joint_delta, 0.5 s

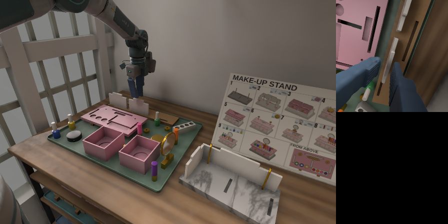R joints -11 66 54 0 60 97, 752 137 117, 0 0 -100, 100 8 0, 23. Torso joints 299. Base. Camera 120 -395 483, 75 44 -49, 52 -85 4

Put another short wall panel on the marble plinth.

R500533485501487500500 B500500500
